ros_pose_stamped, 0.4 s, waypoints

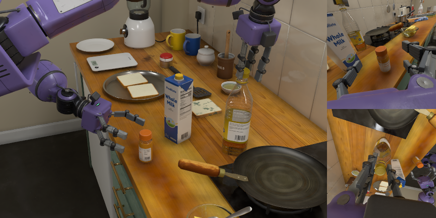R 480 -703 295, 12 14 -98, -74 67 0, 34. L 324 -406 92, 1 -97 -23, -100 -1 0, 116. Camera -584 -923 763, 79 36 -49, 42 -91 0
right_pose: {position: {x: 0.4797, y: -0.7033, z: 0.2947}, orientation: {x: -0.405, y: 0.909, z: 0.039, w: 0.086}}
right_gripper: {position: 0.0343}
left_pose: {position: {x: 0.3239, y: -0.4057, z: 0.0919}, orientation: {x: 0.557, y: -0.551, z: 0.441, w: 0.438}}
left_gripper: {position: 0.1158}

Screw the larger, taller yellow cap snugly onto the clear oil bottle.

right_pose: {position: {x: 0.4837, y: -0.6985, z: 0.2937}, orientation: {x: -0.406, y: 0.912, z: 0.027, w: 0.058}}
right_gripper: {position: 0.0000}
left_pose: {position: {x: 0.3243, y: -0.4059, z: 0.0912}, orientation: {x: 0.557, y: -0.550, z: 0.441, w: 0.438}}
